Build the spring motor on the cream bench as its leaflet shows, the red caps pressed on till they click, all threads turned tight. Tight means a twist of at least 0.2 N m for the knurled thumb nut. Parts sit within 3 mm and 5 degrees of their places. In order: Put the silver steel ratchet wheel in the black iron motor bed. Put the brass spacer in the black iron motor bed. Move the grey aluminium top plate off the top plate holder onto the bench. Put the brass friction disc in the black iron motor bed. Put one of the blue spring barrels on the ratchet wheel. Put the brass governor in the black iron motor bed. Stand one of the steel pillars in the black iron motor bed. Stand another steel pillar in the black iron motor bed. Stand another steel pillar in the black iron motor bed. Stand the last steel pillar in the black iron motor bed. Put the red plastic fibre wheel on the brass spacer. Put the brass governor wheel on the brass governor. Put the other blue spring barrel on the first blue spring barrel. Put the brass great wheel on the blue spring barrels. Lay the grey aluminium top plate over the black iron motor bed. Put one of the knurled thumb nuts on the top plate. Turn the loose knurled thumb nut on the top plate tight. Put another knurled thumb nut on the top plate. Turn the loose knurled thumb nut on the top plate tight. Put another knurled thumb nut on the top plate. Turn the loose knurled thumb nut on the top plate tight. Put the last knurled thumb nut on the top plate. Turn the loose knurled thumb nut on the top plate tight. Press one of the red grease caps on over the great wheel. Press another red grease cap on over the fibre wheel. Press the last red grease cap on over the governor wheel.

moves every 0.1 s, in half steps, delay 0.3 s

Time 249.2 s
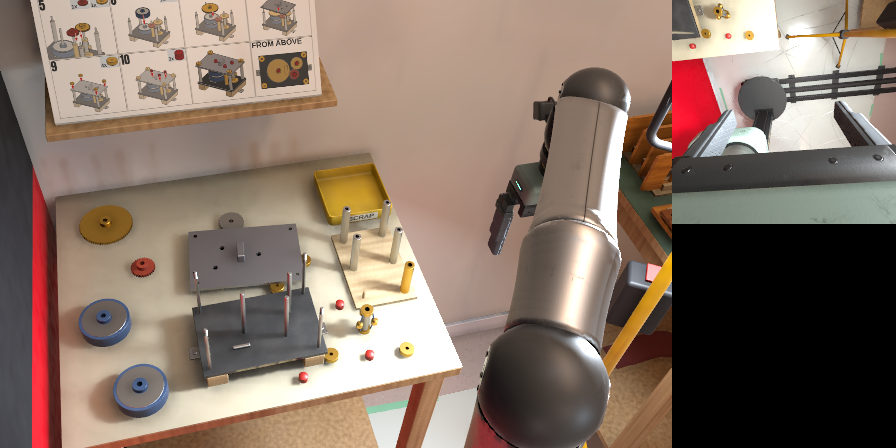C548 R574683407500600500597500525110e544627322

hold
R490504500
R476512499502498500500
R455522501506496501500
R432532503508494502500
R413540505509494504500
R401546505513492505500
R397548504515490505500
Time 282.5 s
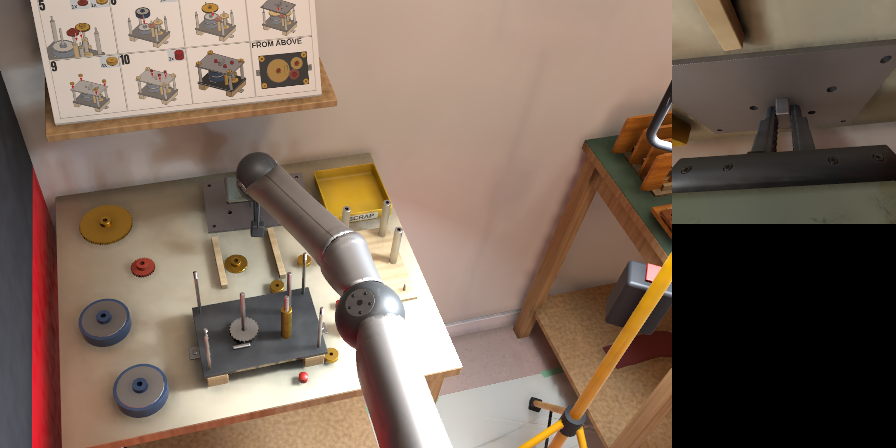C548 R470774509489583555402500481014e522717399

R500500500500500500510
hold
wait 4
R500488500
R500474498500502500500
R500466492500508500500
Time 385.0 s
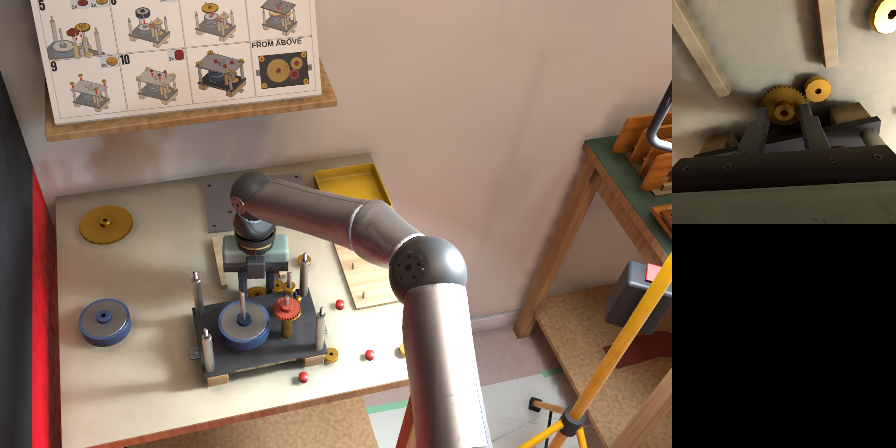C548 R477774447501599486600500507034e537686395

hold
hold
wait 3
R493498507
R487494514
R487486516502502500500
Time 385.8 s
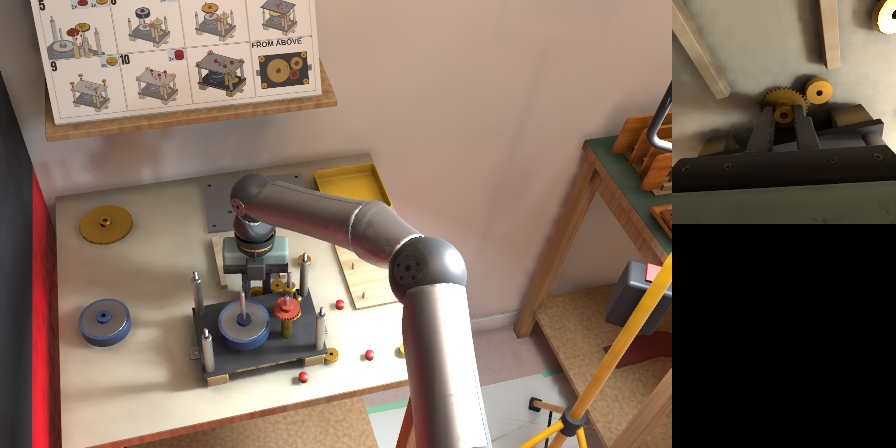C548 R477775447501599486600500507021e537687395

R491474513506504501500e500494498
R501450506508506500500
R510426500506506499500
R521406486500502500500
R532398474496498501500
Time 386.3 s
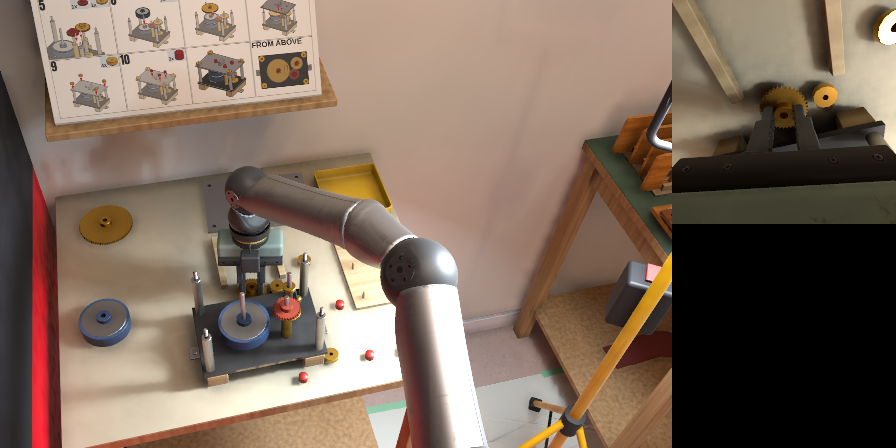C548 R474773450501599487600500506021e535688395

R539398467492494500500e538446473
R540404465490494500500e536454474
R538422463492496498500e534454470
R539440459496496499500
R536466462500498500500
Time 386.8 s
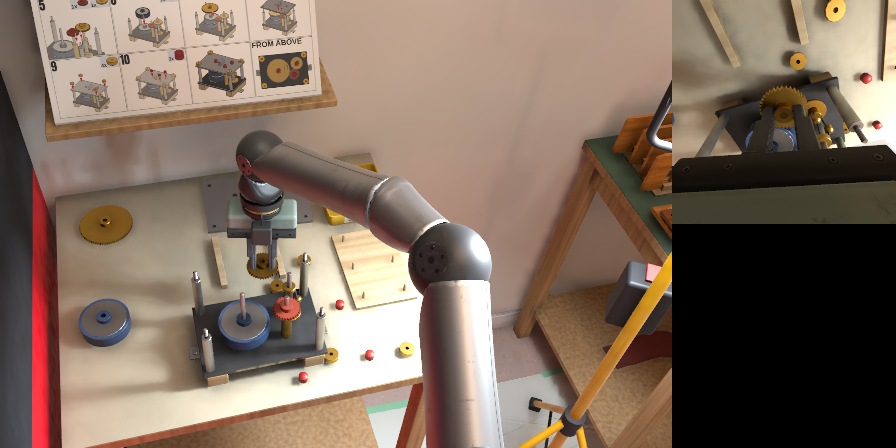C548 R481747446500599488600500505021e542672389

R529486467
R516502479500502500500
R507510493
R502508498500500500500
R500502500
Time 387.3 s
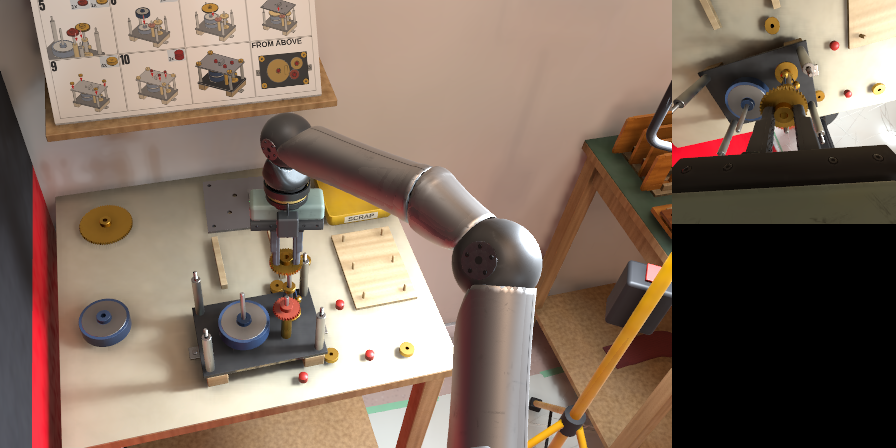C548 R490734436501599486600500508021e552660380

hold
hold
hold
R500502500
R500506500
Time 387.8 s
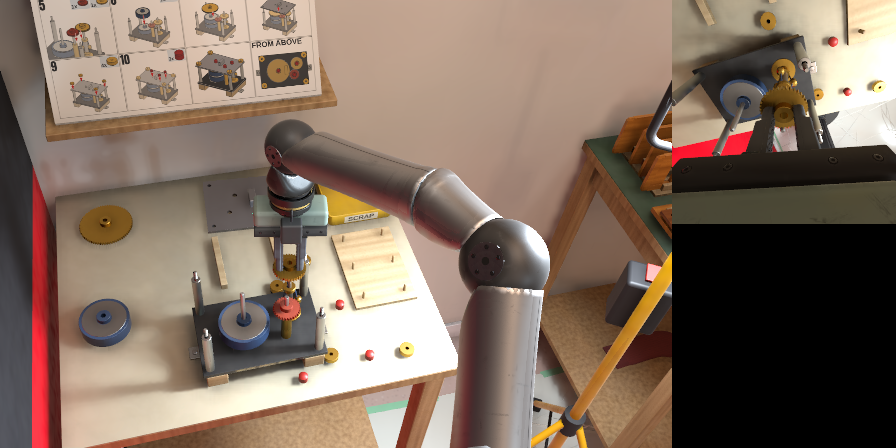C548 R492735435501599486600500507021e553659379

R500510500
R500510500
R500510500
R500510500
R502510500
R502510500
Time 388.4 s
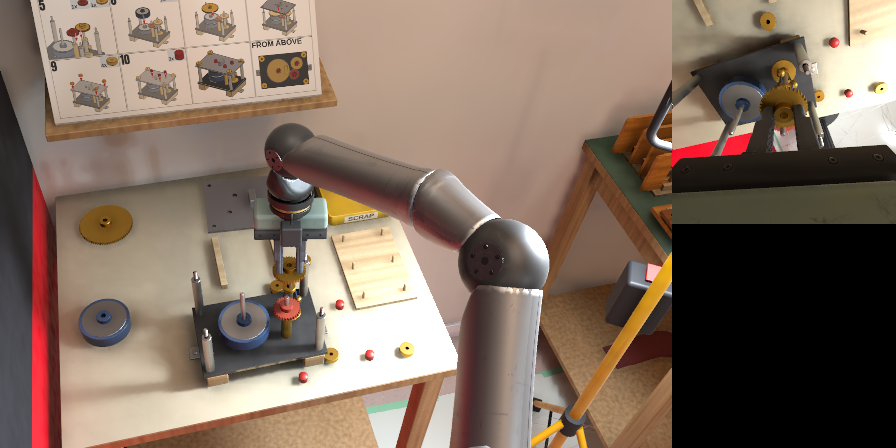C548 R492737435501599486600500507021e553660380

R500510500
R498508502
R500508500
R500510500
R500510500
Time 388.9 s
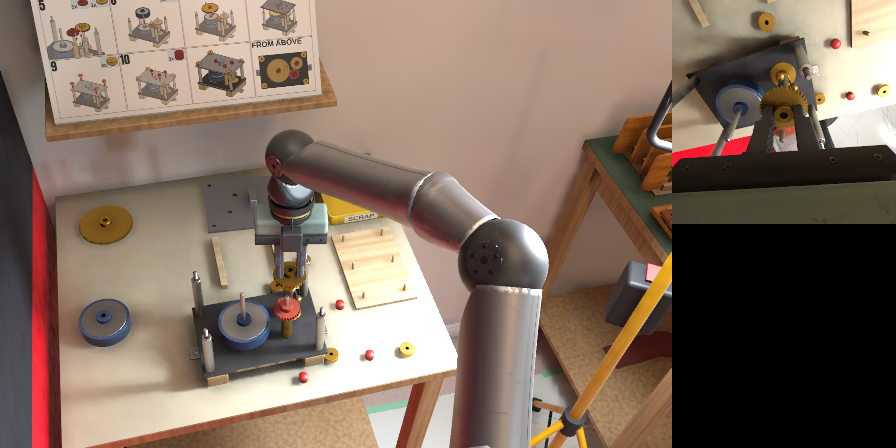C548 R492740435501599486600500507021e553661380

R500510500
R500510500
R500510500
R500510500
R500510500e503508505
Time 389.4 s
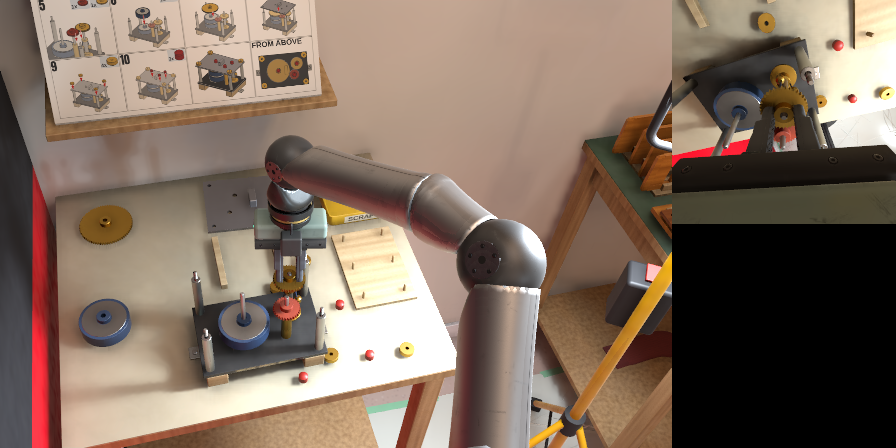C548 R492743435501599486600500507021e553662381

R500510500e503508505
R500508500e501504504
R500504500e500502502
hold
hold
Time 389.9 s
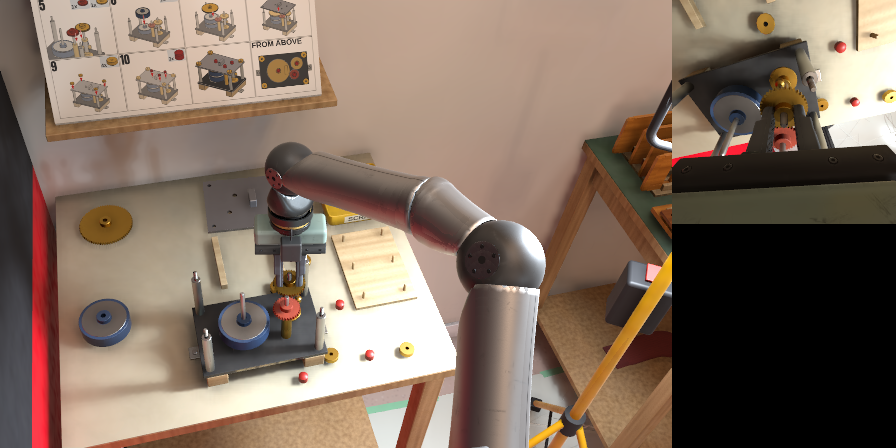C548 R492746435501599486600500507021e554663382

hold
R500502500500500498510
R500502500500500498508
hold
hold
hold
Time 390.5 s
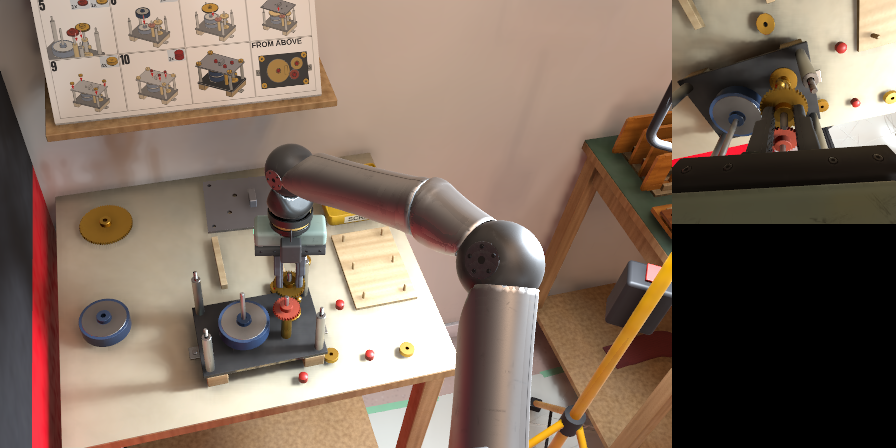C548 R492747435501599486600500507026e553663382

hold
hold
hold
R500482500
R500464500
R498456500
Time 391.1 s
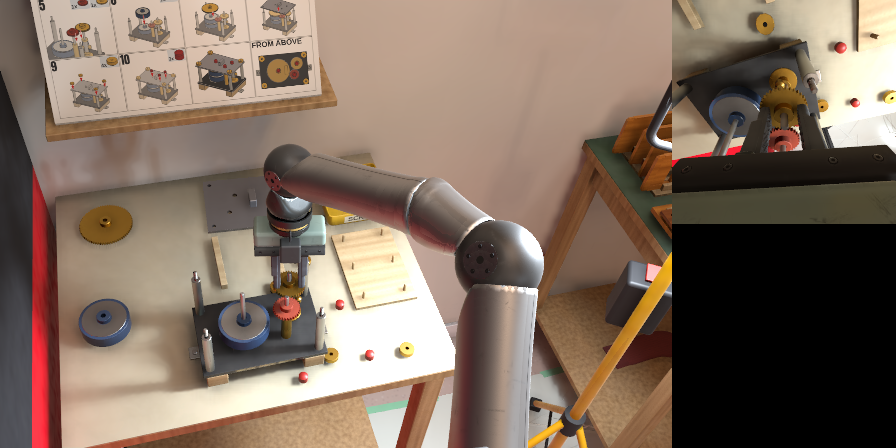C548 R492747435501599486600500507029e553663382

R490460500500498500540
R464472499502496500540
R433482497502494500540e463510511
R405490496502492500528e443522519
R389498494504490501500e423526518
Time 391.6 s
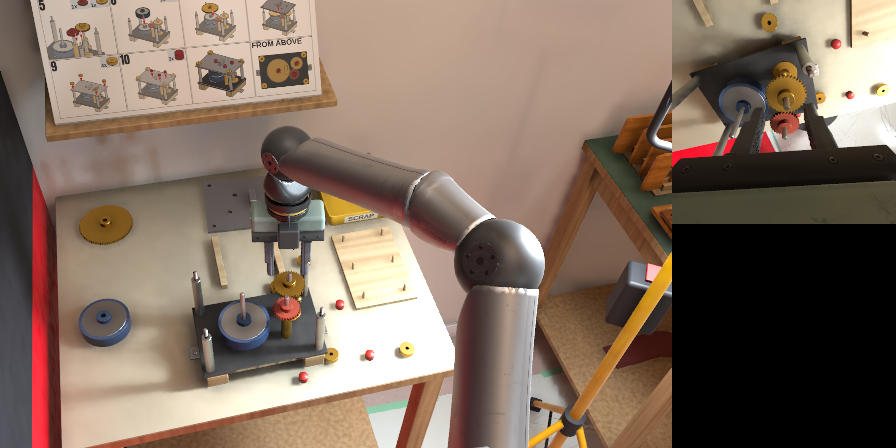C548 R490737435501599487600500508059e552660380

R379500493506488501500e414530514
R379502495506486501500e408536512
R379502495506484501500e403540507
R377504494508484502500e396546500
R379510495508484502500e392554491
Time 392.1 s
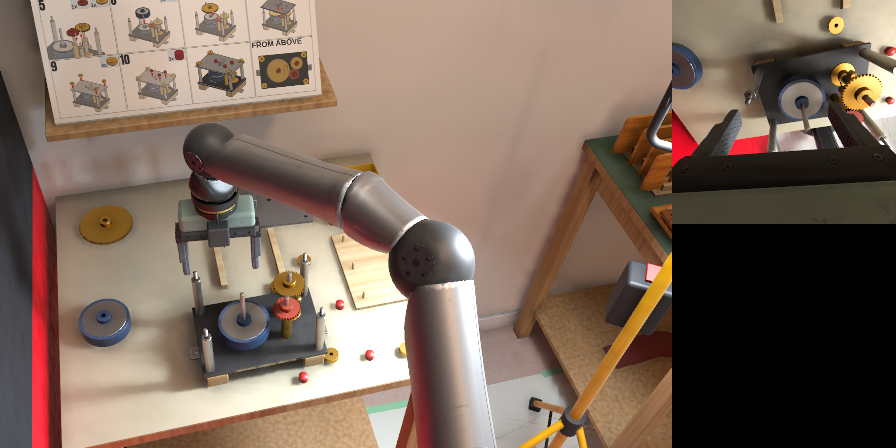C548 R464735433502599490599500516097e534666384

R381520495508486502500e387564484
R391536495506486503500
R407550496506488503500
R431566499506490501500
R450576496506490501500
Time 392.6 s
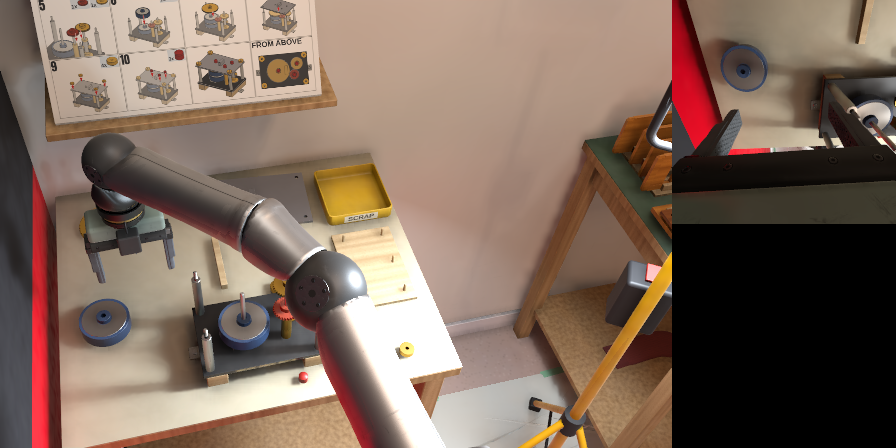C548 R427739431502600496595500532097e504681383

R469574500504492503500
R483562505
R493546505502498500500
R498530500
R500512500
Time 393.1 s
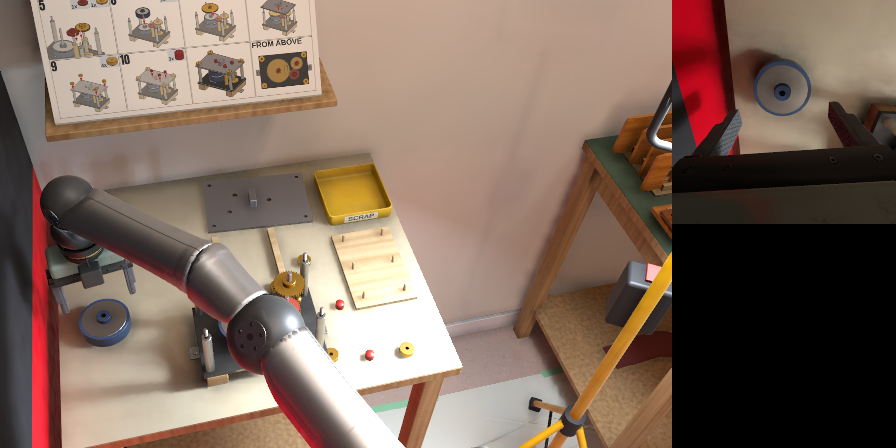C548 R413757430500600499592500540097e486698378

hold
hold
R500500500
R500504500
R500518500
R502534502500500502500
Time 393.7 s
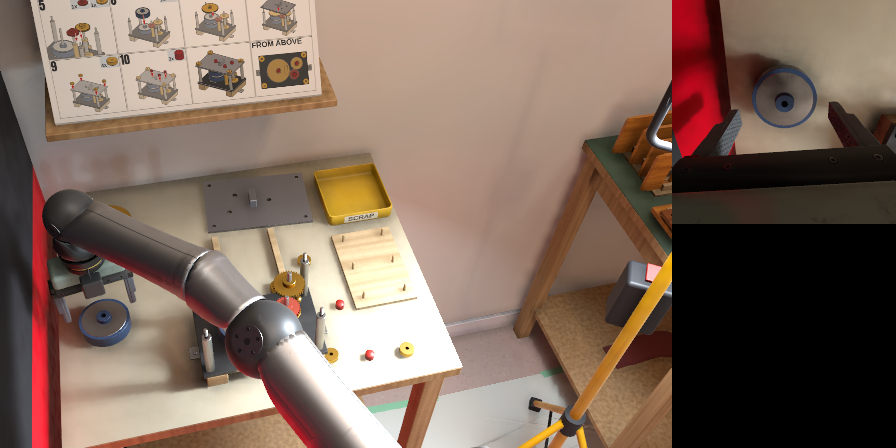C548 R412763431500600500591499541097e486701378

R502544502
R502546500
R500540500
R500530502
R500516500
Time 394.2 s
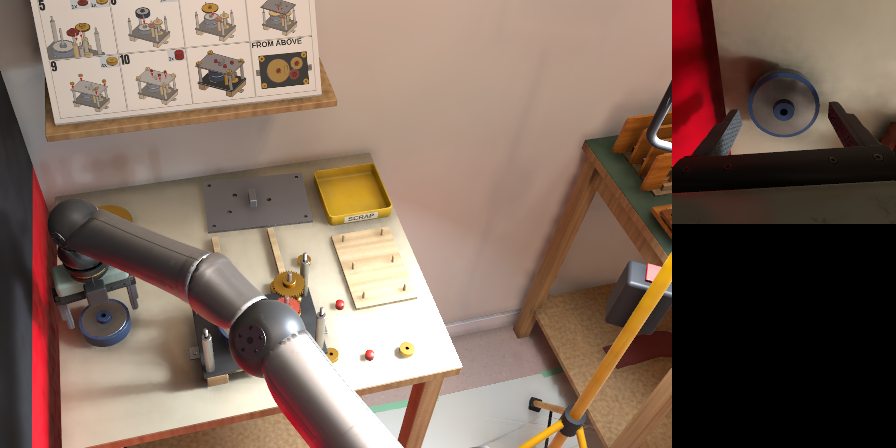C548 R412769431500600500591500541097e487703380

hold
hold
hold
R500500500500500500460
R500500500500500500460
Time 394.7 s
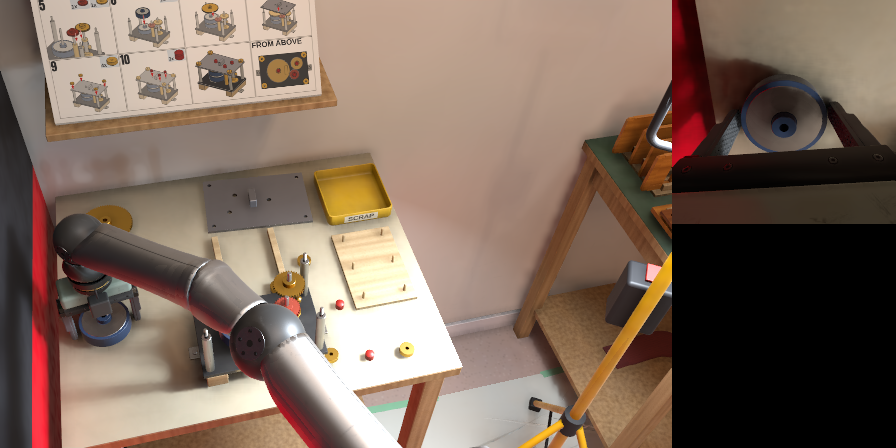C548 R412776431500600500591500541097e487706380

R500500500500500500460
R500500500500500500490
R500500500500500500490
R500500500500500500490
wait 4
R500482502500498500500
R500458500500496500500
R506424499500490500500e510466500
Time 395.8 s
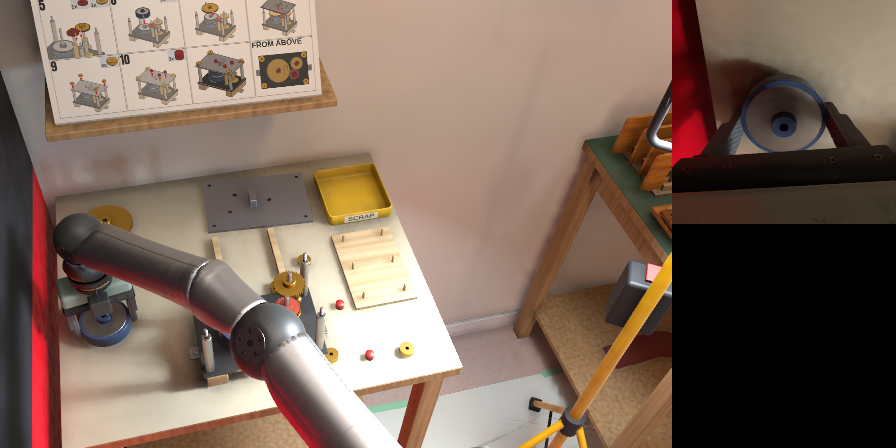C548 R412776431500600500591500541085e487706380

R517398497500482500500e522448504
R533388498500478500500
R550390494500474500500
R569404491500470500500
R585418490500468500500
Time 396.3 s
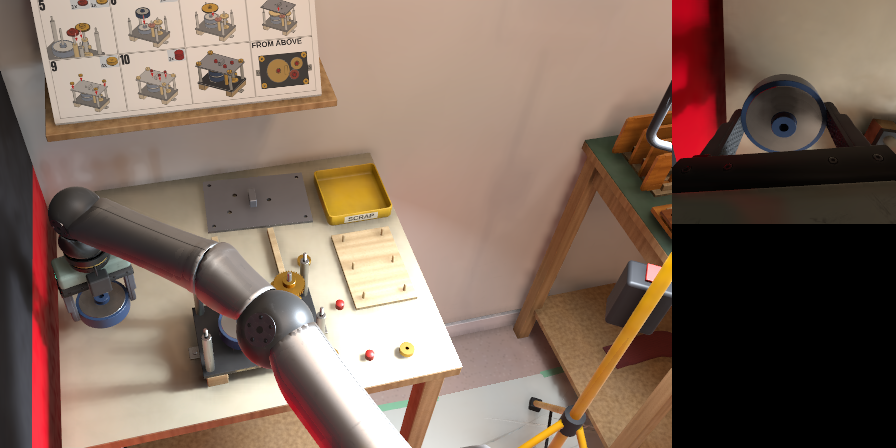C548 R415759431500600500586500550085e489699381

R600436487500468500500e610422511
R611452485498468500500
R617464486498468500500
R617472486500470500500
R611482485500474498500e603456486
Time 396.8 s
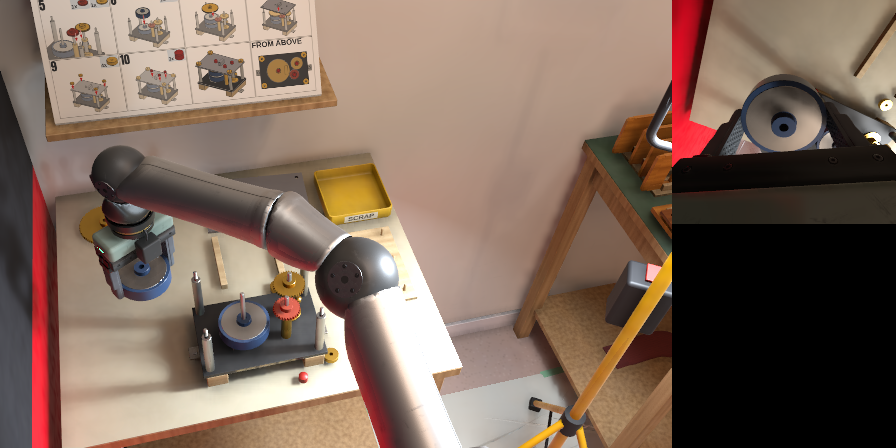C548 R437737428499600501568500573085e513675384

R602490488498478498500
R581502492498482500500
R560512494498488500500
R533518496500494500500
R513518498500498500500
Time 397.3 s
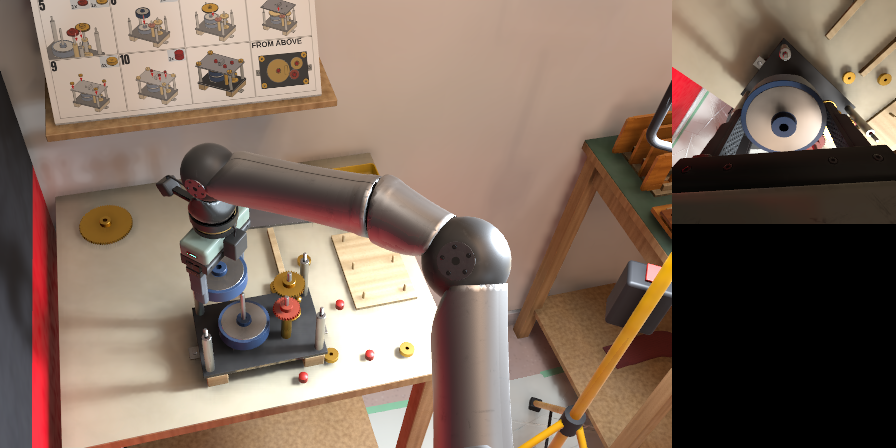C548 R467732425500600501547499588085e543660380

R500510498
hold
hold
hold
R502498500
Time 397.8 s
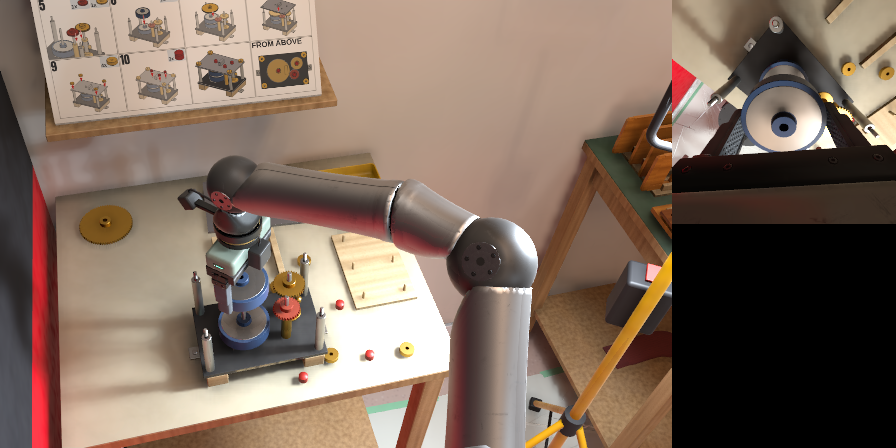C548 R473736424500600500543500590085e550659379

R502502500
R502506500
R500508500
R500506498
R500506498
R500506500
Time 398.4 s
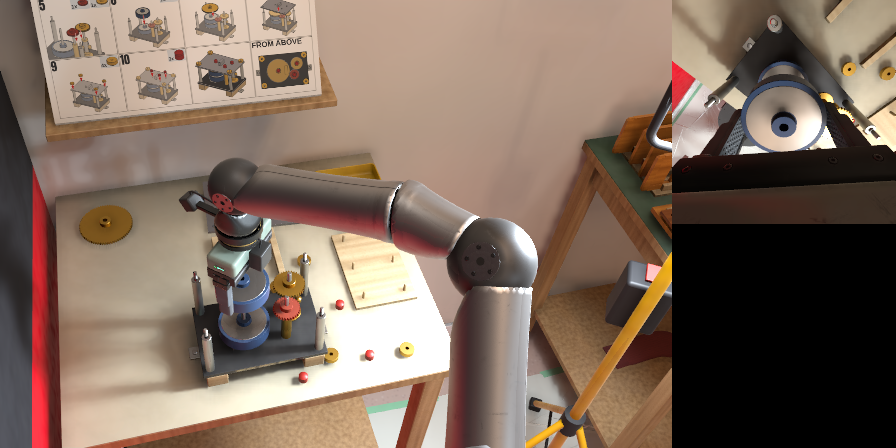C548 R474738424500600500544500590085e550659379

R500506500
R500504500
R500500500
hold
hold
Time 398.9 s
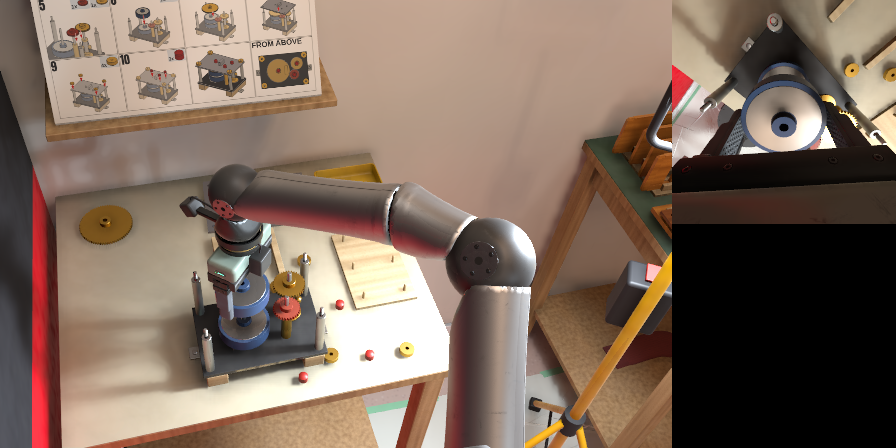C548 R474741424500600500543500590085e550660380

R500516500
R500538500e501518515
R500552500
R500552500
R500542500
R500528500
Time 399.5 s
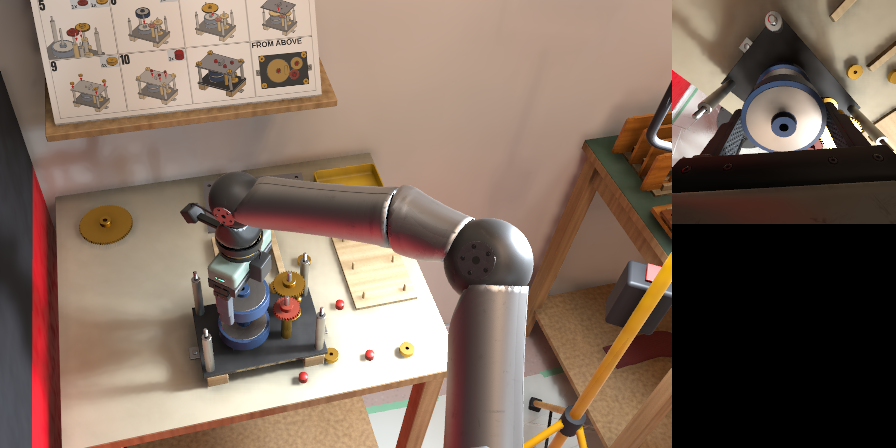C548 R473744424500600500543500590085e550662382

R500512498
hold
hold
hold
R502500500500500500510
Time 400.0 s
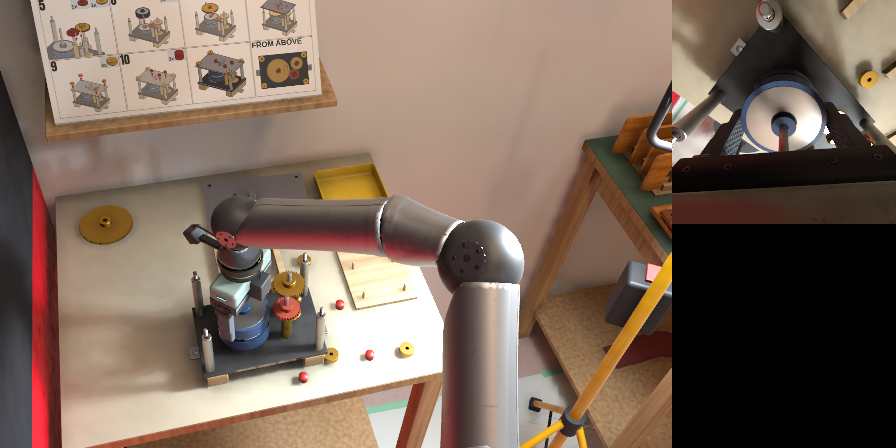C548 R473756424500600500543500590085e549666385

R502500500500500500507
hold
hold
hold
hold
R500482500
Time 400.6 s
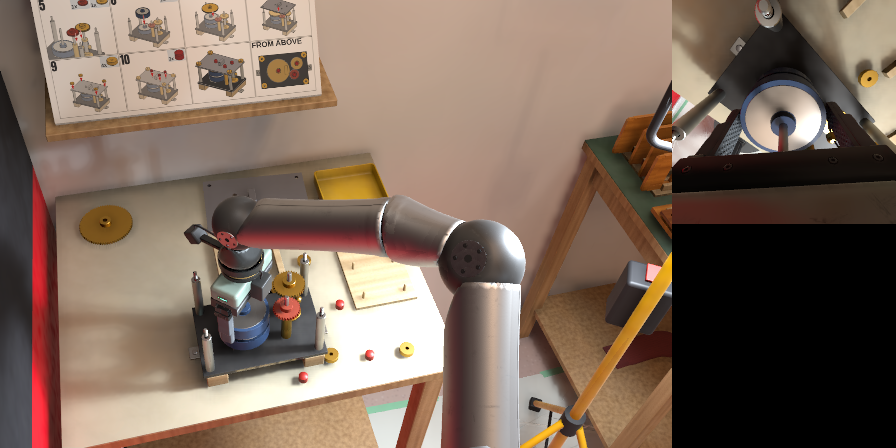C548 R474756424500600500543500590092e549666385

R500462500
R500444500e507484487
R498434500
R500440500
R502454500500504500460
R509472508500516502460
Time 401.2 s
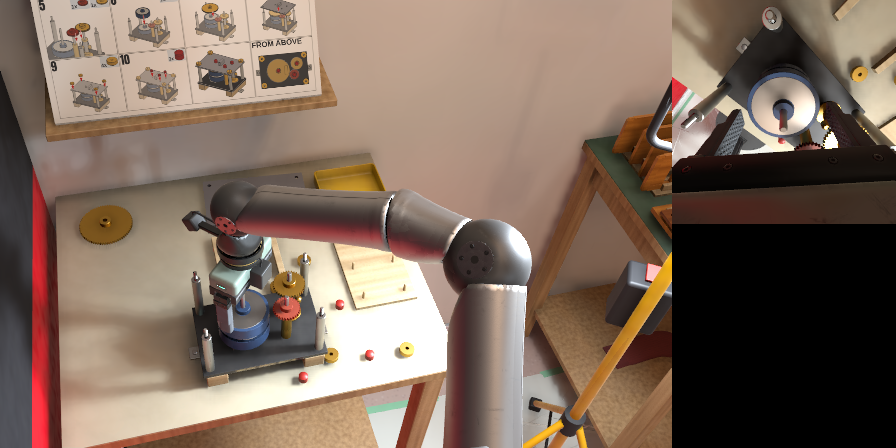C548 R474746424500600500544500590092e550663382

R514482511502530502460
R520484514503546505478
R521482516503558505500e512478480
R521482516505558505500e508480479
R521486516506554503500e505478476
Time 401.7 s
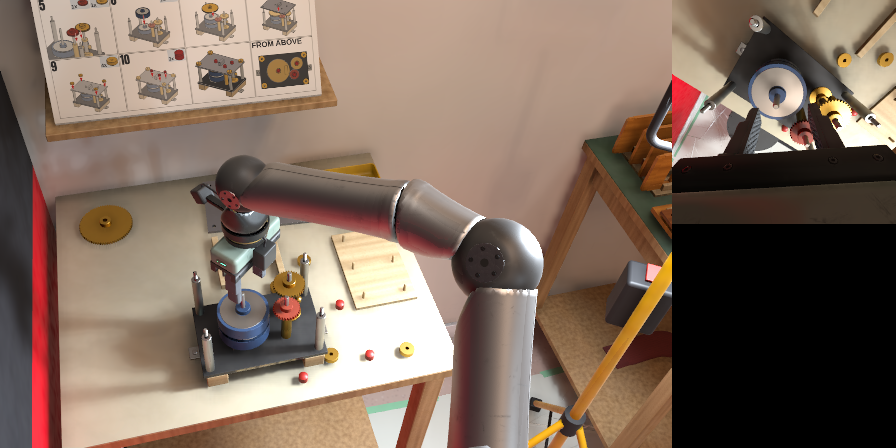C548 R476737426498600501558500581052e551658378

R518486514504546503500
R516488511504536503500
R513490509504526501500
R509492506502516500500
R503496505500508500500
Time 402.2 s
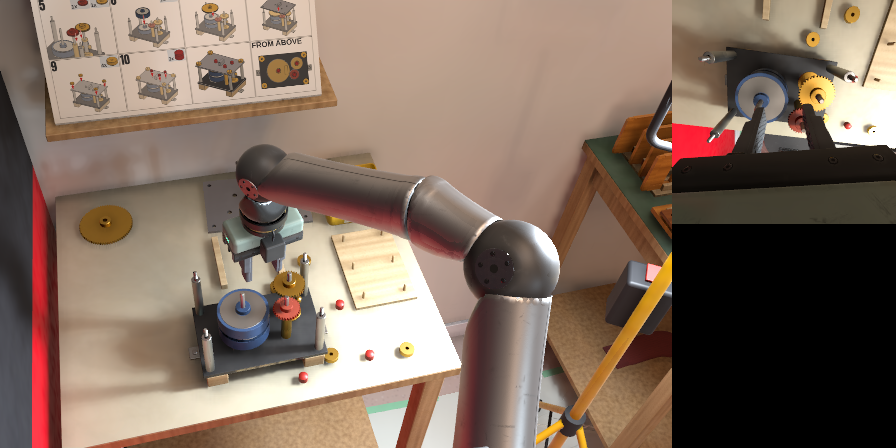C548 R481732430496600507590500543040e552652372

hold
R500500500
hold
B500500501
B500500509
B500501525
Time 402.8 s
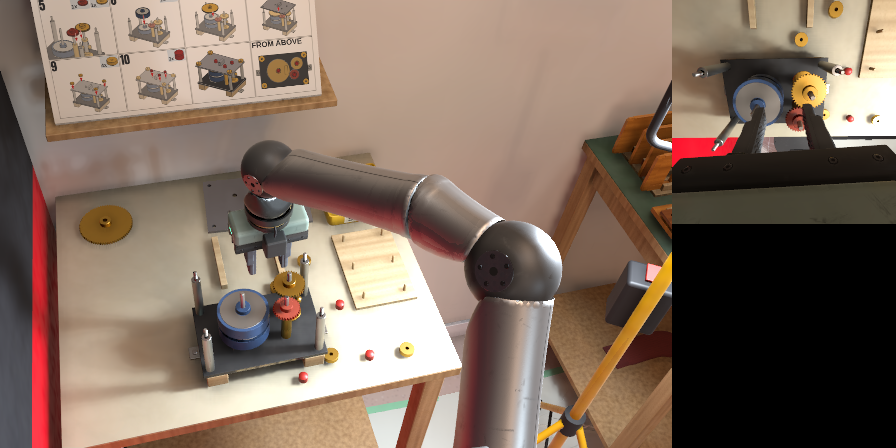C548 R483731431497600508594500533040e552650370

B500502541
B500503554
B500503562
B500503564
B501503562
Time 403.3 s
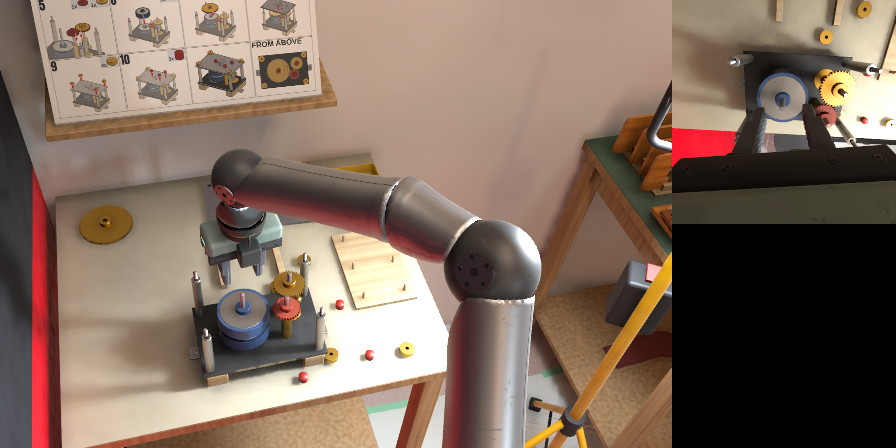C548 R470731425496600508591500541040e546650370

B501502555
B500502542
B500501526
hold
hold
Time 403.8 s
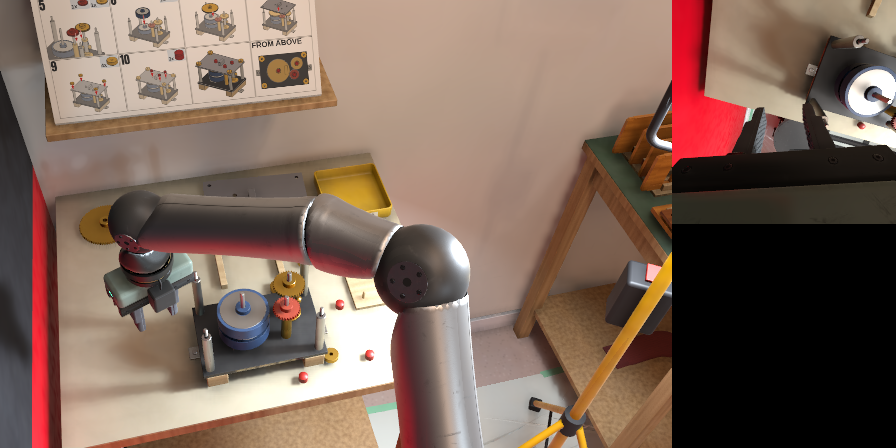C548 R442731403495600507579500561040e528650367

hold
hold
hold
hold
Re487486481
Re477474463
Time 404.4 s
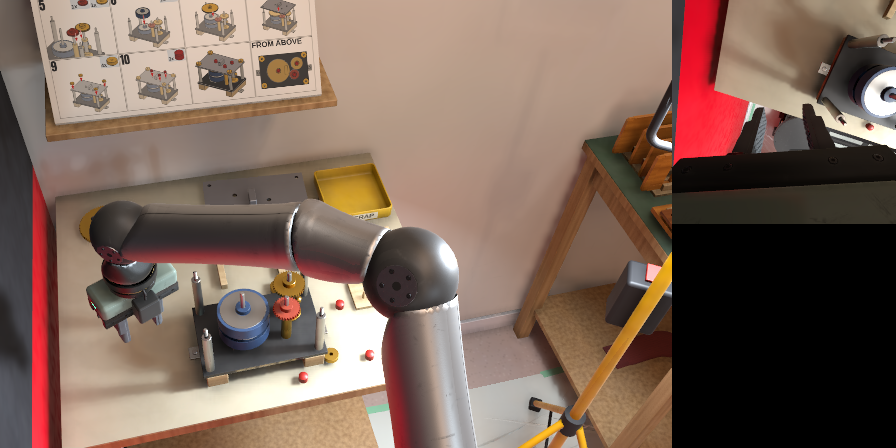C548 R439731400494600507577500563040e525650366

Re476474459
Re475478460
Re475482462
Re474484464
Re474486466
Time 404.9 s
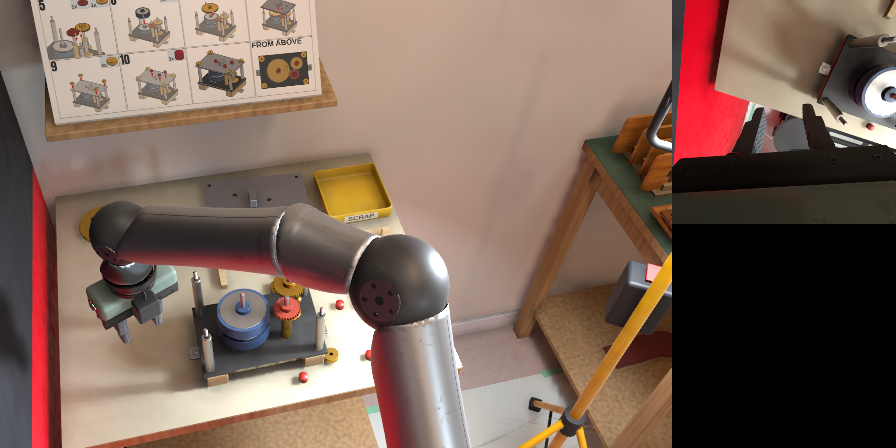C548 R439731400494600507577500563040e521646360

Re476488467
Re479492473
hold
hold
hold
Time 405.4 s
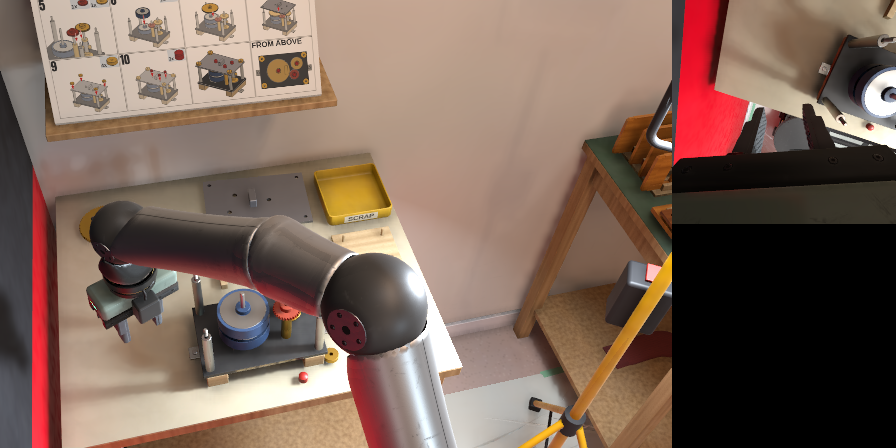C548 R439731400494600507577500563040e514642350

R493506515502500502500
R485512536506502503460
R475522562511502508500
R464528581516502513500
R458532598519504516500
